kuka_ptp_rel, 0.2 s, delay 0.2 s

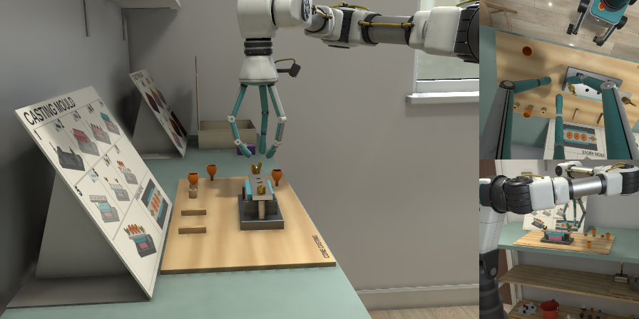R joints 102 55 -89 126 97 -94 -9, 505 -201 115, 0 0 -100, 18 98 0, 37, tips 0 -25 200, 22 13 200, -22 13 200. Torso joints 285. Base. Camera 472 851 334, 7 -97 -22, -100 -7 -2

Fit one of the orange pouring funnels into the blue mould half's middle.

PTP_REL {A1 -1.37, A2 4.60, A3 -0.03, A4 1.19, A5 -1.36, A6 0.53, A7 -6.18}
GRIP(37.1)
